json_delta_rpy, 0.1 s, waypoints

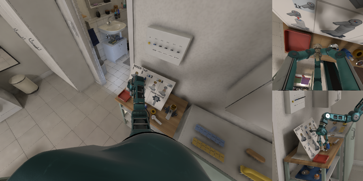R 560 251 987, 0 0 -100, -48 -87 0, 17, tips 0 -17 151, 15 9 151, -14 8 151. Base. Camera 98 29 1712, 55 23 -80, 39 -92 0

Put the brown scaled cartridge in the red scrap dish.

{"arm": {"position": {"x": 3.4, "y": 27.6, "z": -8.4}, "rotation": {"roll": 0.3, "pitch": -0.3, "yaw": 1.5}, "grip": 0.18, "thumb": {"thumb_x": 0.0, "thumb_y": 30.8, "thumb_z": -19.9}, "index": {"index_x": -37.6, "index_y": -21.7, "index_z": -33.4}, "middle": {"middle_x": 37.1, "middle_y": -21.5, "middle_z": -33.0}}, "base": {"forward": 0.1, "left": 0.0, "turn_left": 0.0}}
